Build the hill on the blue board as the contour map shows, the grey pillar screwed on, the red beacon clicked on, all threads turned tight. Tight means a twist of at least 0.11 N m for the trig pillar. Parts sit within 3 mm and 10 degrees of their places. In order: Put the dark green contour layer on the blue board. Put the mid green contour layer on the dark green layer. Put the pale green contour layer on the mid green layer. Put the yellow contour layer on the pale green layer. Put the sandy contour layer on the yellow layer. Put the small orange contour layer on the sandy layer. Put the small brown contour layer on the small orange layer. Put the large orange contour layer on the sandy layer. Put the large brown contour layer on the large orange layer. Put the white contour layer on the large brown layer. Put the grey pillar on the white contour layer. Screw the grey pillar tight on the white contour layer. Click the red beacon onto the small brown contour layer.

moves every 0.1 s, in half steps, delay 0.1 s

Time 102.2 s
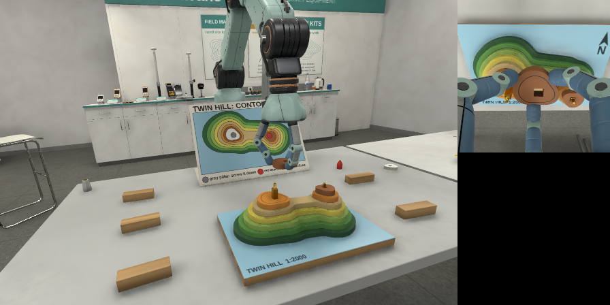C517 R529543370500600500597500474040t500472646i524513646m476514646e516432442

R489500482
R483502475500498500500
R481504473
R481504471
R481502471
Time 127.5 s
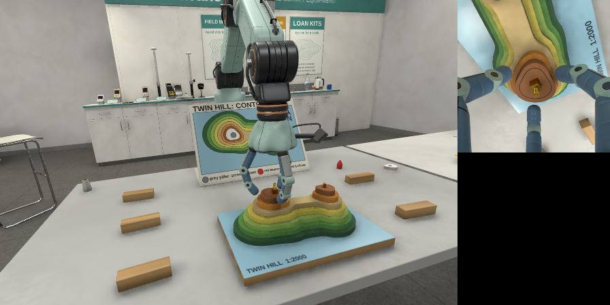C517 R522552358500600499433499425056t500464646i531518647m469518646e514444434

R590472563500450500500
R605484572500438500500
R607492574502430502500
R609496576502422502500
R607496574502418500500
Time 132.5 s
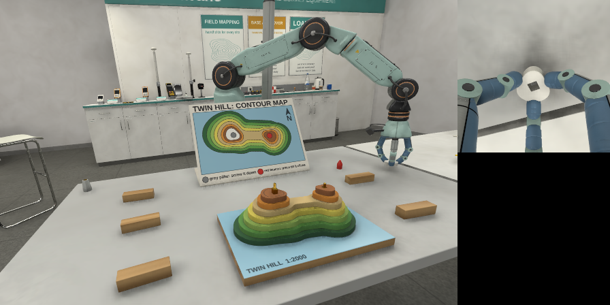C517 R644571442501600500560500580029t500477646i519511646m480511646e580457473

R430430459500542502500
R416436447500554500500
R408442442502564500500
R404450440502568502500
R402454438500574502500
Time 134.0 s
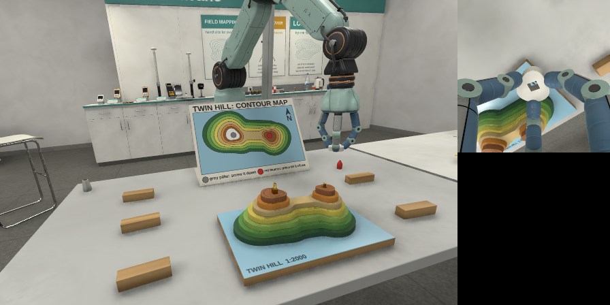C517 R566543393500600500539500408029t500477646i519511646m480511646e534426453

R397500434500580500500
R395500434498578500500
R395500434498574502500
R395500434500570502500
R397500436500564500500
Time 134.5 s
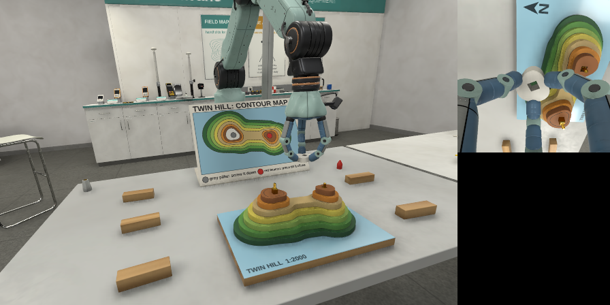C517 R537543375500600501468501405029t500477646i519511646m480511646e520431444

R402500438498554500500
R414500447498544502500
R434500458500528502500
R457500472500512502500
R479500487498504500500
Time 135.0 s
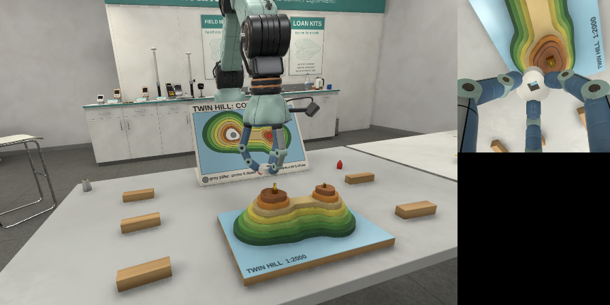C517 R517543362500600501438501422029t500477646i519511646m480511646e511438437

R494500496498502500500
hold
hold
hold
hold
R508500492
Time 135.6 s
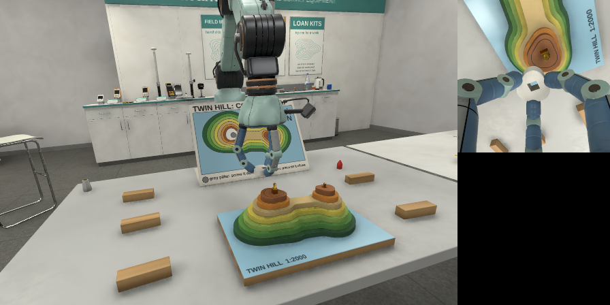C517 R516543361500600500437500422029t500477646i519511646m480511646e510438437

R515502483500498500500
R519506481
R517510483
R512512488
R506514492
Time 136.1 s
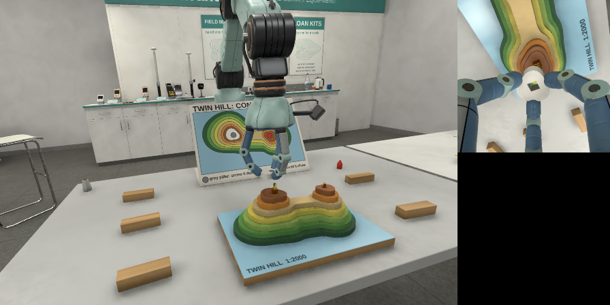C517 R520545357500600500438500422029t500477646i519511646m480511646e512443434

R502516496
R502520500
R500522500
R500522500
R500520500
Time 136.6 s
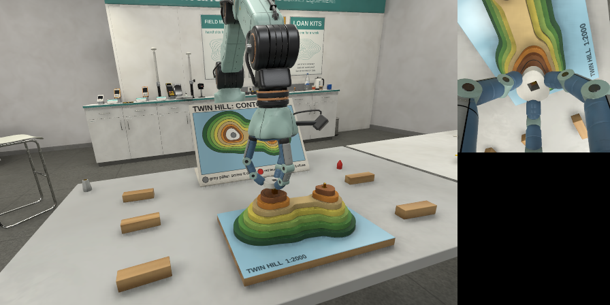C517 R520550357500600500438500422029t500477646i519511646m480511646e512446432

R500520500t500515493i483489491m518489491
R500514500
R500504500
hold
hold
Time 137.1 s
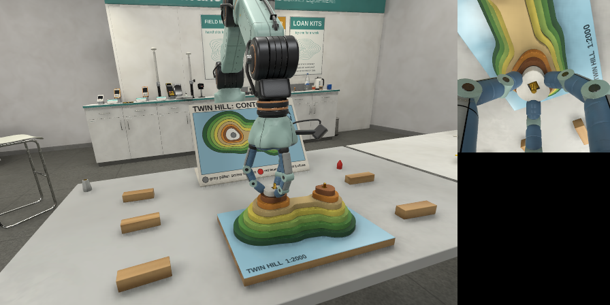C517 R520553357500600500438500422029t500477646i519511646m480511646e513447432

Rt500508497i491494496m509494496
Rt500499500i499500500m501500500
Rt500498500i502501500m498501500
Rt500496500i503502500m497502500
Rt500496500i503502500m496502500
hold
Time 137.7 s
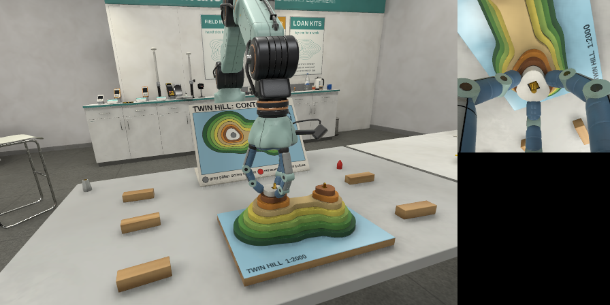C517 R520553357500600500438500422036t500474646i521512646m477513646e513447432

Rt500498500i504502500
Rm499501500
R500488500t500499500m499501500
R498466500
R494438500500498500500t500499500i501501500
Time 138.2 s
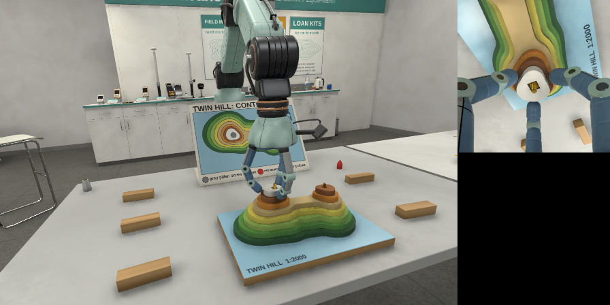C517 R520551357500600500438500422043t500471646i525514646m475515646e512445433

R486416503500496500500
R472420503500494500500
R454446506
R432472507502494500500
R406490508502492500500
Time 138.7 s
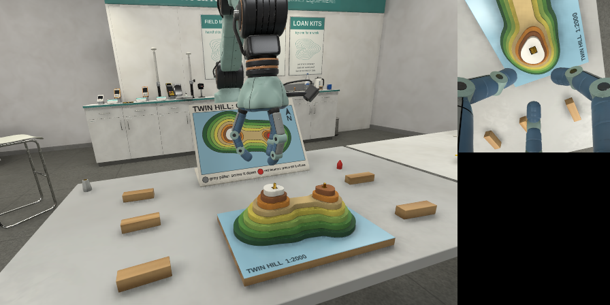C517 R512534358500600500441500420044t500470646i526515646m474515646e507436438

R386500510500492500500
R374500513500490502500
R370498515500488502500
R370500515500488500500
R370500515500488500500
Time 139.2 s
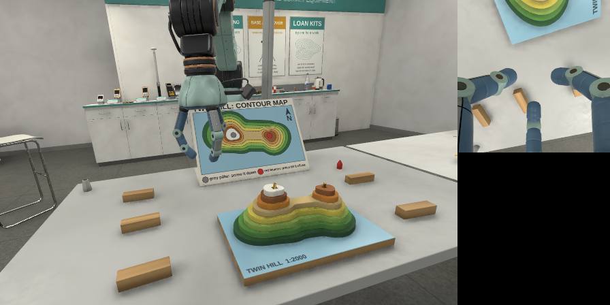C517 R480533361500600500449500414044t500470646i526515646m474515646e491435440

R371500517500488502500
R371500523500486502500
R373502527500486502500
R375500533500488502500
R375500541500486502500
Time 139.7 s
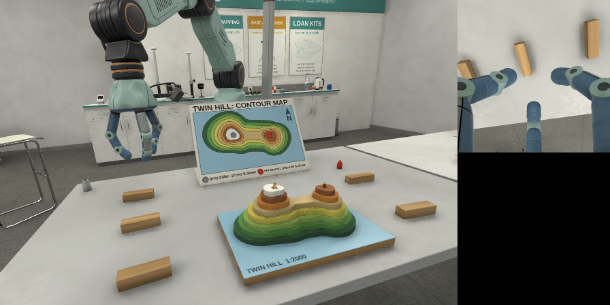C517 R445533367500600500460500408044t500470646i526515646m474515646e474438442

R384502554500486502500
R395502570500488502500
R403506582500488502500
R409516590500486500500
R409526592502486500500
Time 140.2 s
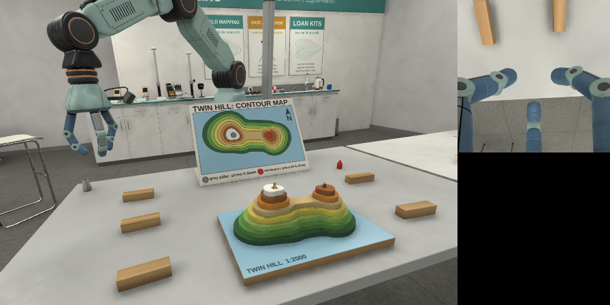C517 R415534385500600499472500404044t500470646i526515646m474515646e460435451

R413534591502488502500
R415542591500488502500
R417546589500488502500
R417550587502490502500
R417554587502490500500
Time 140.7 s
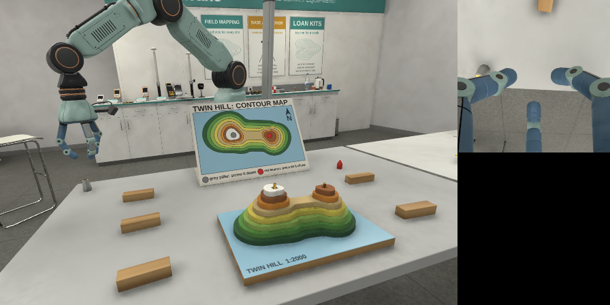C517 R391545410500600500484500401044t500470646i526515646m474515646e446438460

R423558579500492500500
R435566569500492502500
R452564550
R473554529500498502500
R490538512
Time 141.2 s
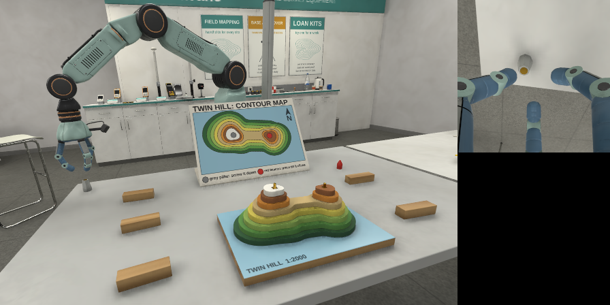C517 R374562428500600500491500400044t500470646i526515646m474515646e434449465

R498516502
hold
hold
hold
R500512500
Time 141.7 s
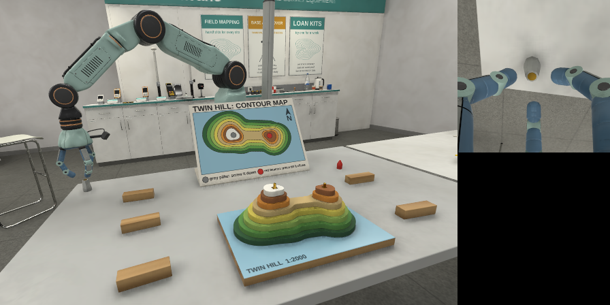C517 R373565429500600500491500400044t500470646i526515646m474515646e433450465

R500526502500502500500
R500532502
R500532500500502500500
R500532500
R500532500
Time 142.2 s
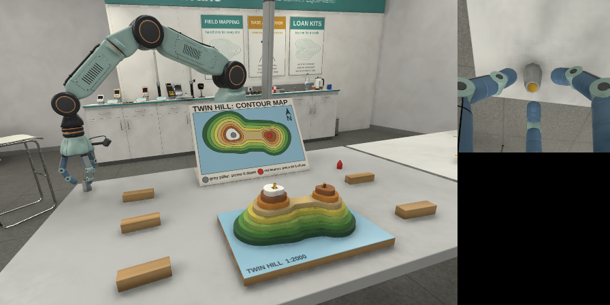C517 R374573429500600500489500401044t500470646i526515646m474515646e431455464

R500528500
R500526500
R500514500
hold
hold
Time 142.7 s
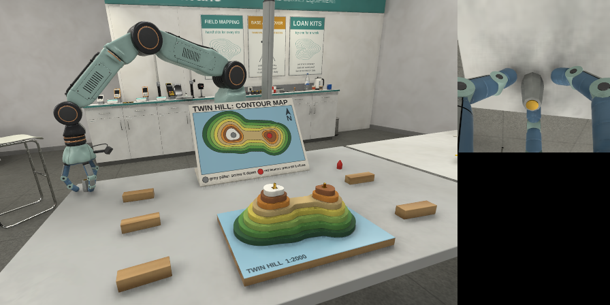C517 R374578429500600500489500401044t500470646i526515646m474515646e430458463

Rt500505500i495497500m504498500
Rt500511500i490494500m509495500
Ri490494500m509494500
Rt500511500i490494500m510494500
Rt500501500i497498499m503498499
Rt500506497i491494495m509495495
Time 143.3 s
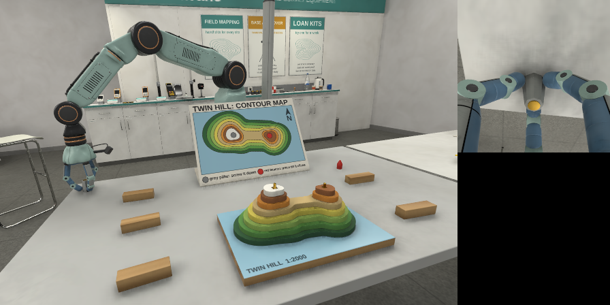C517 R374578429500600500489500401023t500481647i517510647m483510647e430458463

Rt500512493i483490489m516491490
Rt500515492i481490488m518490489
R500498500i482490489
R504482498
R514462493500498500500
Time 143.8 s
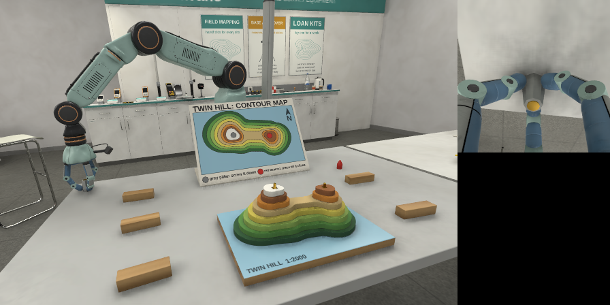C517 R374577429500600500489500401021t500482645i515509646m484509645e431457464

R537448481500488500500
R563444468502474500500
R586452455502458500500
R602464448500446498500
R608474444500436498500
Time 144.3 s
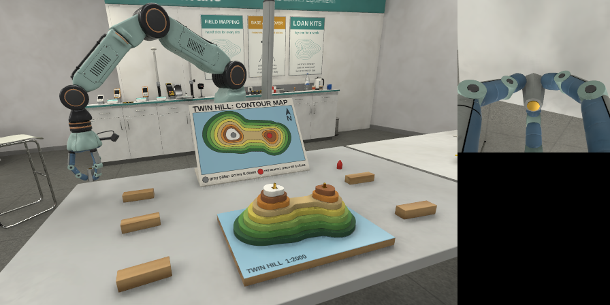C517 R389564421499600500514500401021t500482645i515509646m484509645e444442459

R610478442502430500500
R612480442502426500500
R612480442500422498500
R612480444500420498500
R610480444500418498500
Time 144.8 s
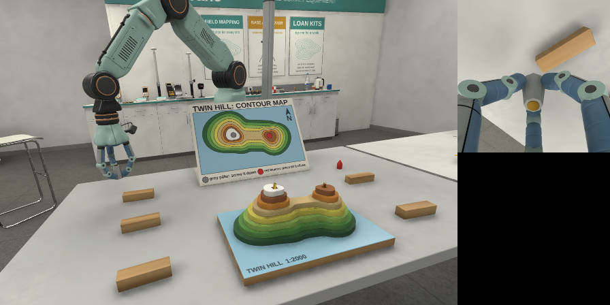C517 R420558405499600500574500433021t500482645i515509646m484509645e462433452

R610480442500416498500
R610480442500416498500
R610480444500416500500
R612480444500414500500
R610480444500418498500
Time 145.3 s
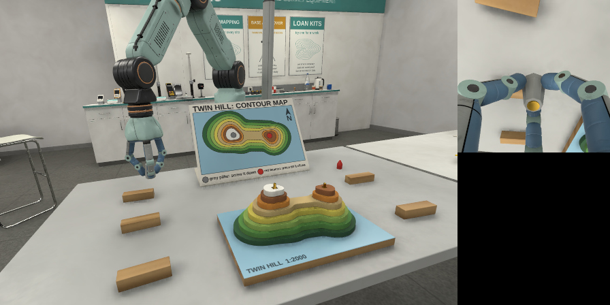C517 R450553390499600500600501507021t500482645i515509646m484509645e479430446

R610478442500418498500
R610480444500422500500
R610480444500426500500
R612480442500432498500
R610480442500436498500
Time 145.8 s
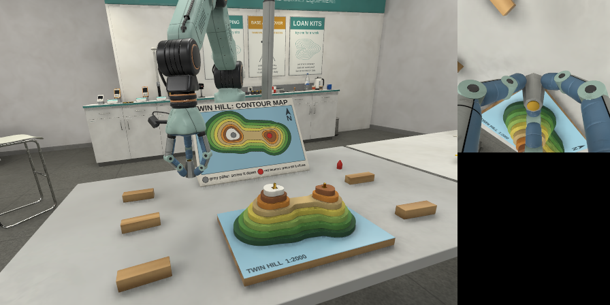C517 R481547374499600500568500573021t500482645i515509646m484509645e495432441

R602482448500444498500
R592482452498456498500
R571488463498472498500
R545492476500486500500
R522496489
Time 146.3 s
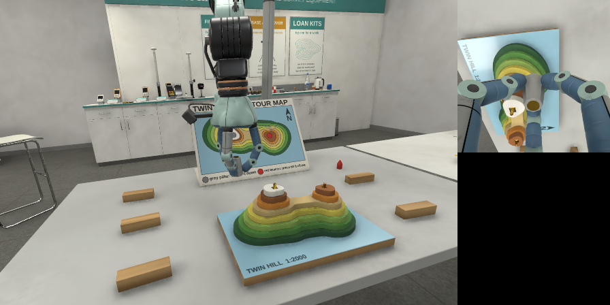C517 R505543361500600500533500594021t500482645i515509646m484509645e505438437

R506498496498500498500
hold
hold
R514500497500496500500
R528500493500490500500i483490490m517489490
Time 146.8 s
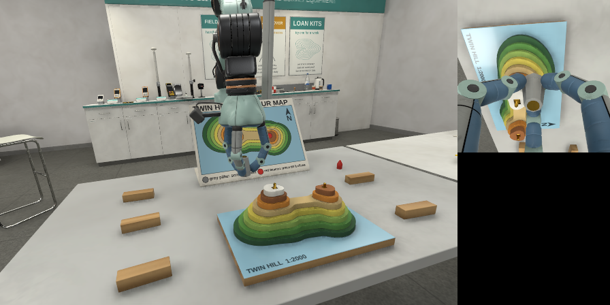C517 R506543361500600500532500595021t500482645i515509646m484509645e506438437

R534500491500486500500
R532502491500486500500
R532504493500486500500
R532504493500484500500
R532504491500484500500
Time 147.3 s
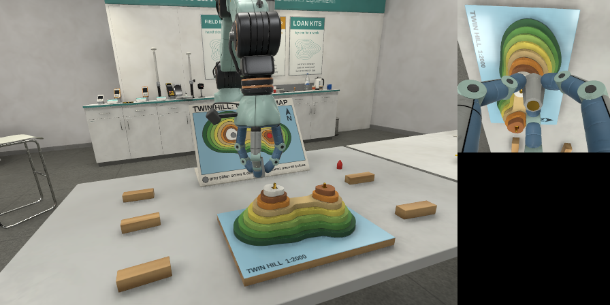C517 R515543358500600500519500598021t500482645i515509646m484509645e510440435

R532506491500486500500
R524510493500490500500
R514512497500494500500
R506514500
R502516500
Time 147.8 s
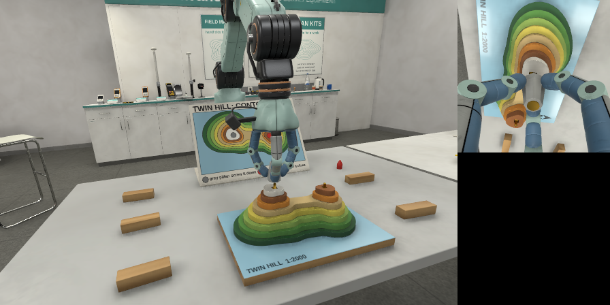C517 R522546357500600500510500600021t500482645i515509646m484509645e513444434

R500518500
R500518500
hold
hold
R500506500500546500500
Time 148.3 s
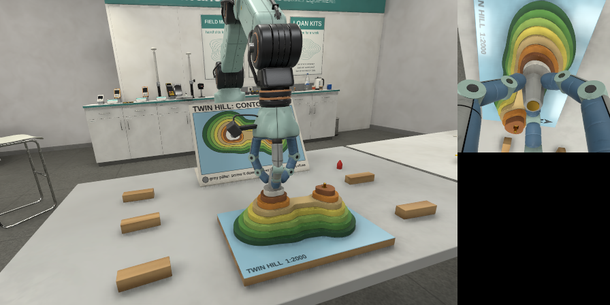C517 R522548356500600500510500600021t500481645i516508645m484508645e513445433

R500506500500592498500
R500506500500608498500
R498506500502612500500
R498506500502612500500
R498506500502612500500
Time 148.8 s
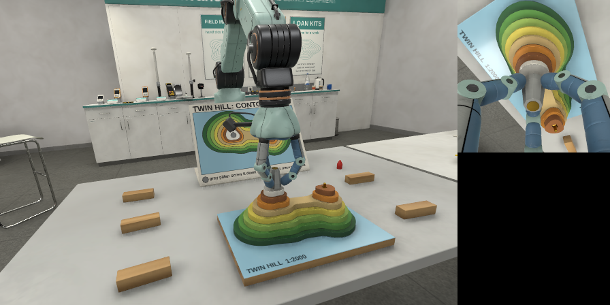C517 R522548356500600500581500558021t500482645i515509645m484509645e513445433

R498506502500612498500
R498506502500612498500
R496506502502614500500
R496506502502612500500
R498506502502610500500
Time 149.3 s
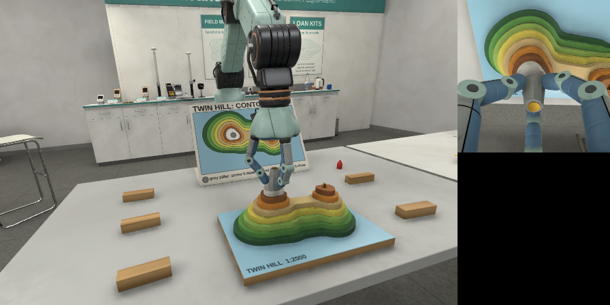C517 R522549357500600500591500458021t500482645i516509645m484509645e513445433

R496506502502612500500
R496506504500614500500
R498506504500612500500
R498506504502612498500
R498506504502612498500
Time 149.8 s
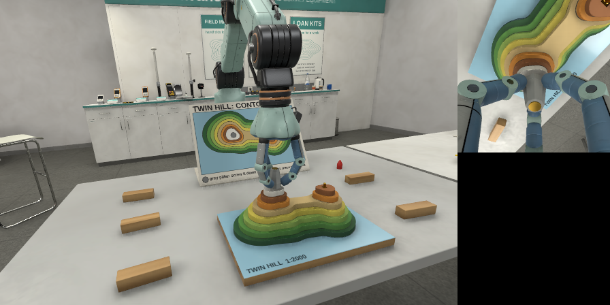C517 R522549357500600500509500400021t500483645i516509646m484510645e513445433

R498506504502612500500
R498506504502612500500
R498506504502612500500
R500506504500612500500
R500506504500614500500m515488491
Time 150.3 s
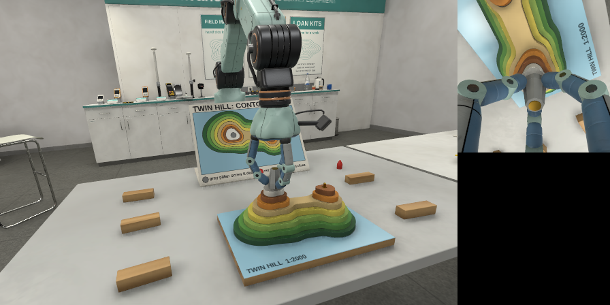C517 R522549357500600500419500442021t500483645i517509646m485510645e513445433

R500506504502612500500
R500506502502610498500
R500506502502612498500
R500506502502612500500i480491489
R500506502502614500500
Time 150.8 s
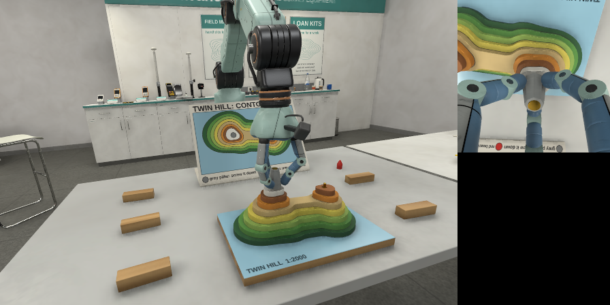C517 R522549356501600500409501542021t500482645i517508646m485509645e513445433

R500506502500612500500
R500504502500604500500
R500504502502564500500
R500506502502524500500
hold
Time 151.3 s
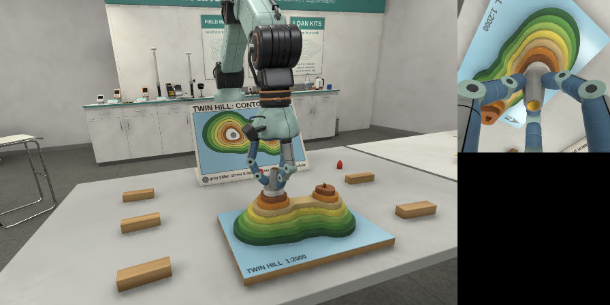C517 R522549356500600500468500595021t500482645i516508645m484509645e513445433

hold
Rt500511495i486493493m511492494
Rt500504498i495498498m504497498
Rt500499500i501501500m499500500
Rt500497500i503502500m497502500
Rt500495500i504503500m496502500
Rt500493501i506504501m493504501
Rt500493501i505504501
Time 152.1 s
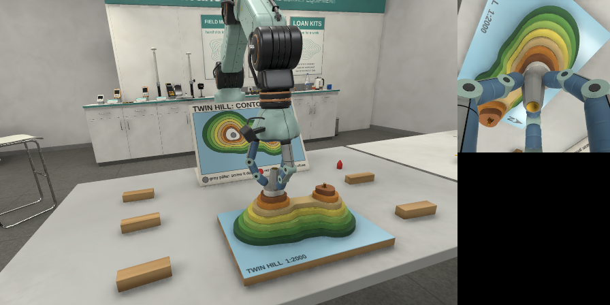C517 R522550357500600500469500595029t500477645i520511646m481511645e513445433

Rt500496501
R500498500500492500500
R500498500500454500500
R500500500500412500500
R498500500500392500500
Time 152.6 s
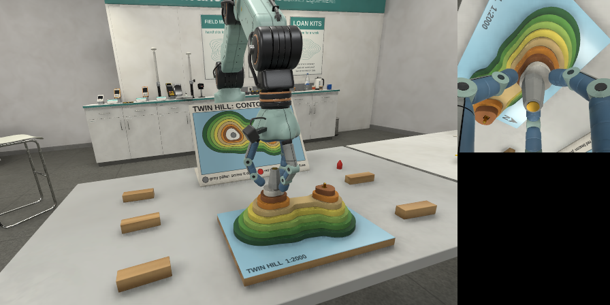C517 R522549357500600500446500584040t500472646i524514646m476513646e513445433

R498500500500390500500
R498500500500390500500
R500500502500390500500
R500500502500390500500
R500500500500390500500
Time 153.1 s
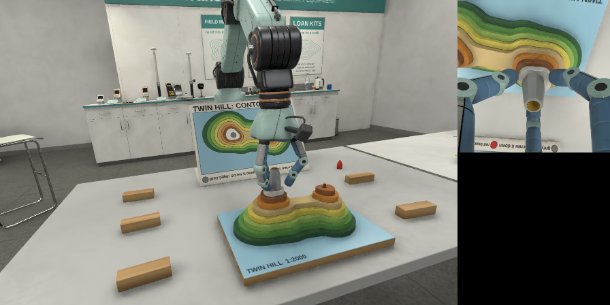C517 R521549357500600500400500496040t500472646i524514646m476513646e513445433

R500500500500390500500
R500500500500388500500
R500500500500390500500
R500500500500390500500
R500500500500390500500
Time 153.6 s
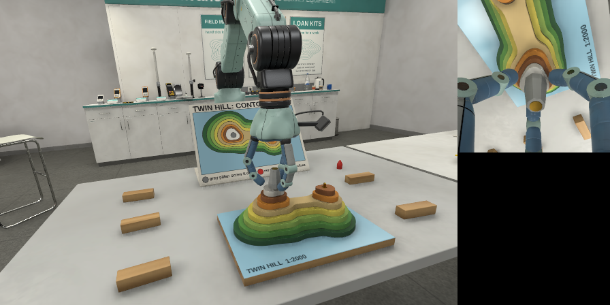C517 R521549357500600500453500411040t500472646i524514646m476513646e513445433

R500500500500390500500
R500500500500390500500
R500500500500388500500
R500500500500390500500
R500500500500390502500
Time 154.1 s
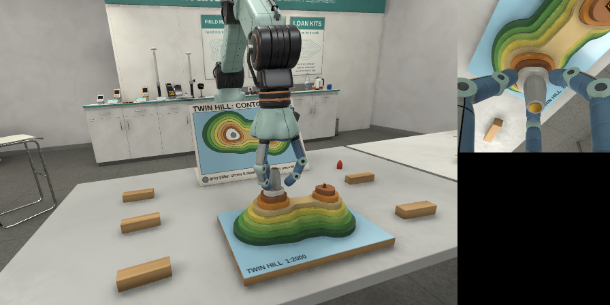C517 R521549357500600500554500416040t500472646i524514646m476513646e513445433

R500500500500390502500
R500500500500390500500
R500502500500390500500
R500500500500390500500
R500500500500390500500
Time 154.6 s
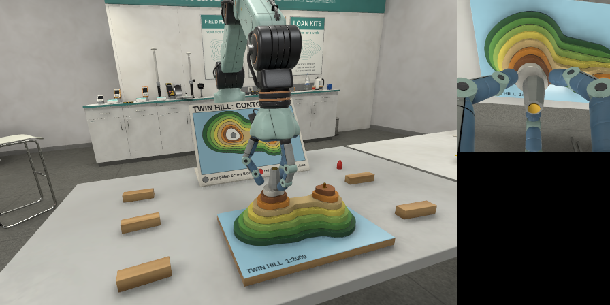C517 R521549357500600500600500504040t500472646i524514646m476513646e513445433

R500500500498388500500
R500500500498388500500
R500500500500390500500
R500500500500390502500
R500500500500398502500
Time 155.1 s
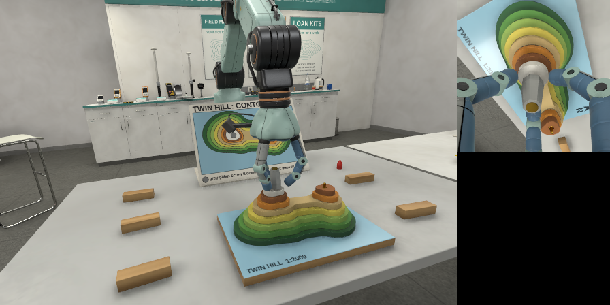C517 R521549357500600500546500589040t500472646i524514646m476513646e513445433

R500500500500436500500
R500500500500476500500
R500500500
hold
Rt500506500i495497500m504498500
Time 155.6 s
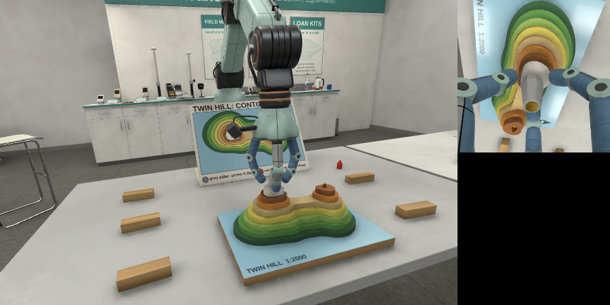C517 R521549357500600500508500600040t500472646i524514646m476513646e513445433

Rt500512500i490494500m509495500
Rt500512500i490494500m510495500
Rt500511500i490494500m510495500
Rt500502498i498499498m501499499
Rt500506496i493496495m506496496
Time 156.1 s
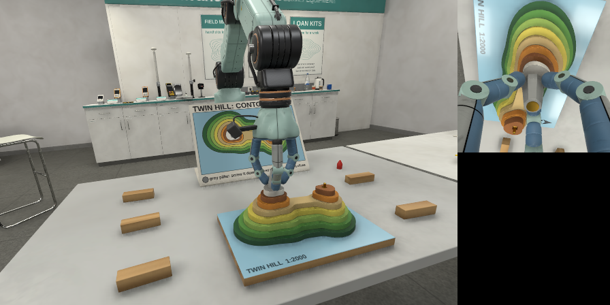C517 R521549357500600500509500600023t500480648i516509648m483510648e513445433

Rt500510493i488493492m511493492
Ri489494493
R500498502500508500500
R500498502500546500500i490494495
R500498500500588498500i490495495m510494495
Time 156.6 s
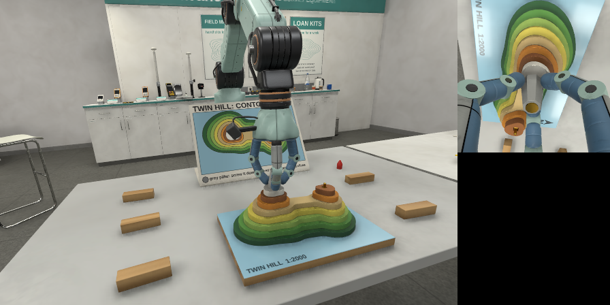C517 R521549357500600500523500597022t500480646i515508645m483509645e513445433

R500498500500608498500
R498498502500610500500
R500498502500610500500
R500498502500610500500
R498498500500612500500
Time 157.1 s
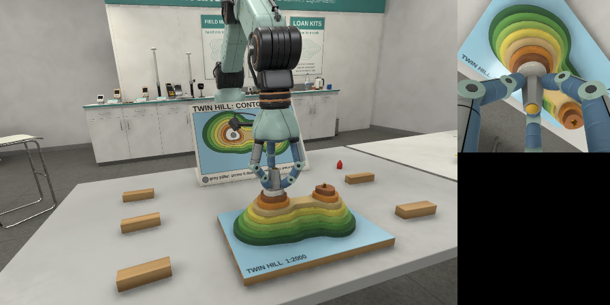C517 R522549357500600500595500530022t500480646i515509645m483510646e513445433

R498498500502612500500
R498498502500610500500
R498498502500610500500t500509497i490493495m511492494
R498498502500610498500
R498498502500612498500
